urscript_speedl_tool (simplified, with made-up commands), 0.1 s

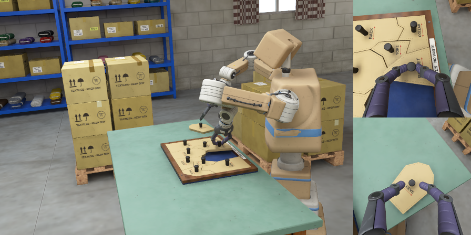R 115 610 2084, -55 82 16, 29 1 96, 31, tips 0 -24 146, 0 23 146. L 173 635 1694, -14 82 55, 98 2 22, 12, tips 0 13 146, 0 -15 146. Base. Camera 1508, -2 28 96, 100 7 0

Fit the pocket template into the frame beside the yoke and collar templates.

right: speedl(in_tool([0.000, 0.000, 0.000, 0.00, 0.00, 0.00]), a=5)
right: rq_move(192)
right: set_thumb([0.000, 0.000, 0.000])
right: set_index([0.000, 0.000, 0.000])
left: speedl(in_tool([-0.011, 0.000, 0.022, 0.00, 0.00, 0.00]), a=5)
left: rq_move(254)
left: set_thumb([0.000, 0.000, 0.000])
left: set_index([0.000, 0.000, 0.000])
set_base([0.000, 0.000, 0.00])
